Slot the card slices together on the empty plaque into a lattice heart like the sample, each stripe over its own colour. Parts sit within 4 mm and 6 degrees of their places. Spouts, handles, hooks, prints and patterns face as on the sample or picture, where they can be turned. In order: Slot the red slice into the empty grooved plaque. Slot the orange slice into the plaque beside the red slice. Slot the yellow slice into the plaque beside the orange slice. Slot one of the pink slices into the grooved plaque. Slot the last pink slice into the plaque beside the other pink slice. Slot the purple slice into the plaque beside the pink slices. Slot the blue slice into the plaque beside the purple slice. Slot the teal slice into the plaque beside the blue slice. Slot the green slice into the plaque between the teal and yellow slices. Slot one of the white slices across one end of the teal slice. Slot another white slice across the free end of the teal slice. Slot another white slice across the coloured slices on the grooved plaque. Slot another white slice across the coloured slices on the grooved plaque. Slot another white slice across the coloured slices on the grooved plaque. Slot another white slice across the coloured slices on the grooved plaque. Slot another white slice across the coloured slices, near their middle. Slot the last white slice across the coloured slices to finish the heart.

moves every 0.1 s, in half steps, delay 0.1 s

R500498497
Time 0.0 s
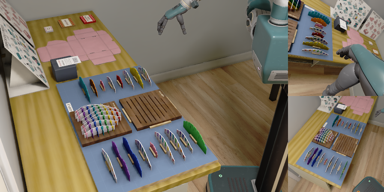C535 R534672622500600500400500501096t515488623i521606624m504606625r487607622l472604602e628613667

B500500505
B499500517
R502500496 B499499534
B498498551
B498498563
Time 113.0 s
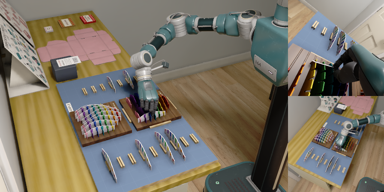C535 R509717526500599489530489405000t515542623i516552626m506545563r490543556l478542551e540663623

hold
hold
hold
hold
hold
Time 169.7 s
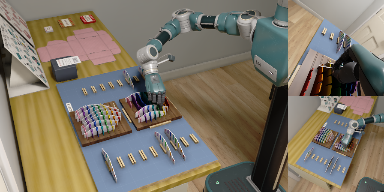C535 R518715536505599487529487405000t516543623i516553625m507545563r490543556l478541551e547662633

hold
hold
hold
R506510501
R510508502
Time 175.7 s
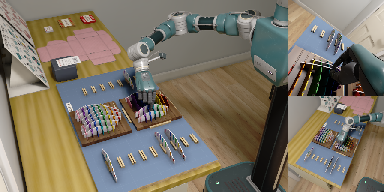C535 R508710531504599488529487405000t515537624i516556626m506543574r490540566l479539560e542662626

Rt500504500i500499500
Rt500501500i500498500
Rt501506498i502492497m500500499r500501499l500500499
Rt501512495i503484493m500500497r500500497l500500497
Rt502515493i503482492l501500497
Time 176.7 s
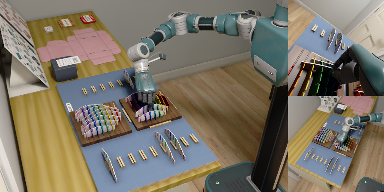C535 R508711531504599488529487405000t515541623i517552625m506543569r491540561l479540555e542662626

Rt502517493i503482492m500500497l500500498
R502500499t503525489i505475487m500500497r499501498
R503502497t504525488i505474486l500501499
R502504493m500501498l500501499
R501502492t504525488r500501499
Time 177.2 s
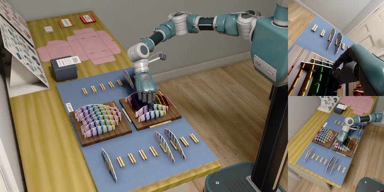C535 R507711531504599488528487405000t515541623i517552625m506544564r490540558l479540552e542662626

R497502493l500501499
R495504494m500501499r500501499
R496504498
R497506503
R501506504r500501499
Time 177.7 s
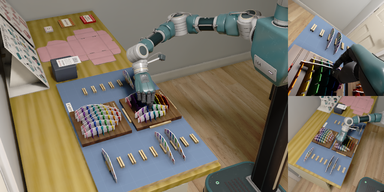C535 R507711530504599488529487405000t515541623i517552625m506545563r490541557l478541551e542662624

R505506506
R508506504
R507506499
hold
R502508496
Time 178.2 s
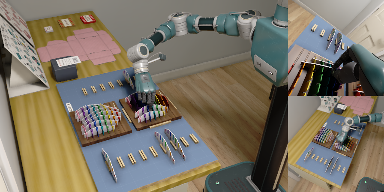C535 R507711531504599487528487405000t515542623i517552625m506545563r490542556l478541551e542663625

R500508497
hold
hold
hold
R506506501
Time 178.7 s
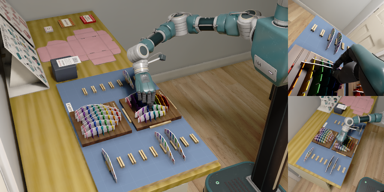C535 R507711531504599488528487405000t515542623i517552625m506545563r490542556l478541551e542663625

R507508502
R510508502
R510508502
R508510501
R506512501
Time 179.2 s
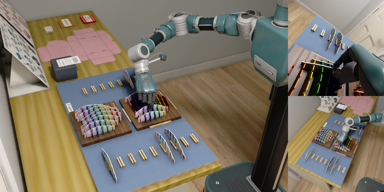C535 R508711531503599487528487405000t514542623i517552625m506545563r490542556l478541551e542663626

R503512500
R502514499
R499514498
R497514497
hold
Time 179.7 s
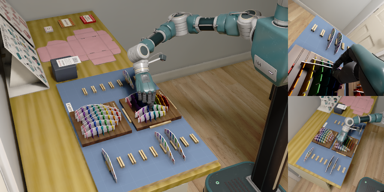C535 R507711531503599487528487405000t515542623i517552625m506545563r490542556l478541551e542663625

R502512499502500499500
hold
Rt505524489r500501500
hold
hold
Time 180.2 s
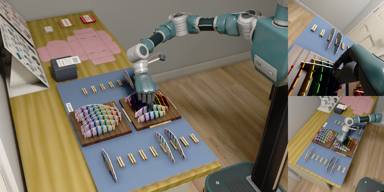C535 R507711531504599487528487405000t515542623i517552625m506545563r490542556l478541551e542663625

hold
R500514500
R497514500
R497516500
R497516500
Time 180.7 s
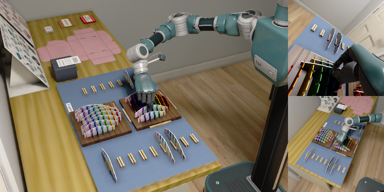C535 R507711531504599487529487405000t515542623i517552625m506545563r490543556l478541551e542663625

R497518500
hold
R500518500t503525488e500500500
Re500496503
R501518502
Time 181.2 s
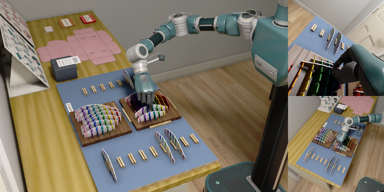C535 R507711531504599487529486405000t515542623i517552625m506545563r490543556l478541551e542663624

R500518500
hold
hold
R500508500
R502500499t503521491i505477489
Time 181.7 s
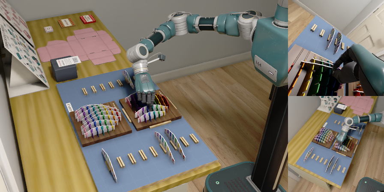C535 R507711531504599487528486405000t515542623i517552625m506545563r490543556l478541551e541662625

R502496499t502519492i504479490
R503496500t502517494i503481492
R504494499t502516494i503483493
R504494499t502515494
Rt501514495i501484493
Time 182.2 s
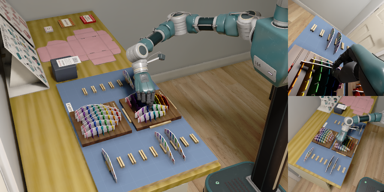C535 R507711531504599488528487405000t515541624i518552626m506545563r490543556l478541551e541662625

hold
Rt502513495
Ri501485494
Rt502512495i501486494
Rt501511496i500488495
R500500497t501510496i500489495
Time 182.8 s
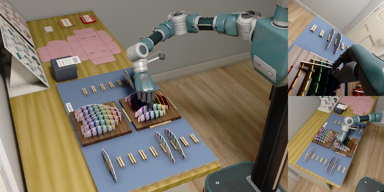C535 R507710531504599488528487405000t516541624i518552626m506545563r490543556l478541551e542661625

Rt502509497i501490496
R500500497
Rt502508497i501491497
Ri501491497
hold
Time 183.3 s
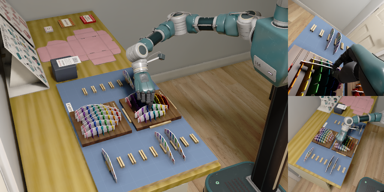C535 R506710530504599488528487405000t515541624i516553626m506545563r490543556l478541551e541662625

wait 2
Rt502509497i501490496
R503502497t502510497i502489496
R503504497
R503504500t502511496
R503502500
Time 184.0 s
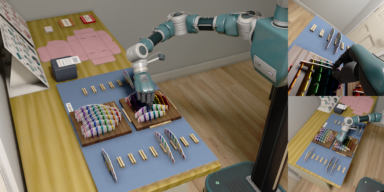C535 R506711530504599488528487405000t515540624i517552626m506545563r490543556l478541551e541662625

R503504500
hold
R502504499
R502504499
hold
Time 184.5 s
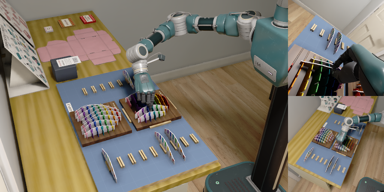C535 R506711530504599488528487405000t515541624i517552626m506545563r490543556l478541551e541662625

R503504500
R502504499
hold
hold
hold
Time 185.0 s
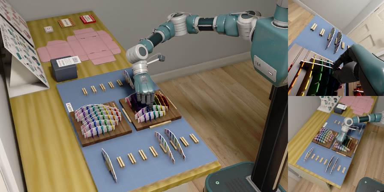C535 R506712530504599488528487405000t515541624i517552626m506545563r490543556l478541551e541662624

R504502499t502512496i501487495
R503504497t503513495i502486494
R502506499
R502506499
R503506500
